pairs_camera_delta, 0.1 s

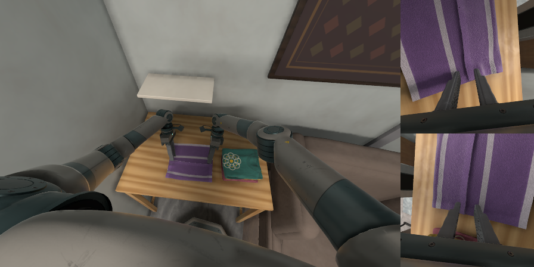R 56 153 911, -18 85 49, 10 -48 87, 31. L -166 139 922, 8 88 47, -11 47 -87, 31. Base. Head 14 54. Camera 870, 0 -58 -81

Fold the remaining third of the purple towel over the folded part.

R: position x=+3 y=-29 z=+10 rotation rx=+7.0 ry=+0.8 rz=-2.4 grip=+3 | L: position x=-2 y=-27 z=+10 rotation rx=+7.2 ry=-0.8 rz=-0.3 grip=+2 | base forward=+0 left=+0 turn_left=+0.0 | head pan=+0.1 tilt=+0.0
